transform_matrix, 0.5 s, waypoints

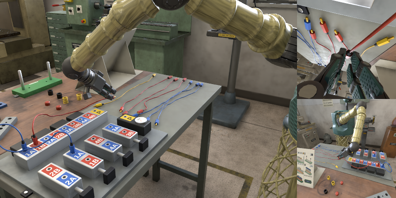R 511 -756 92, -70 -14 -70, 21 -98 -1, 14. Camera 1036 171 548, -57 -71 -42, -77 63 -1
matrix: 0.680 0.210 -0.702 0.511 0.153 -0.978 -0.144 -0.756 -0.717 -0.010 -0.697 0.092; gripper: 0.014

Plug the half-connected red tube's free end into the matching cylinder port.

matrix: 0.883 0.228 -0.410 0.539 0.212 -0.974 -0.086 -0.694 -0.419 -0.011 -0.908 0.138; gripper: 0.000
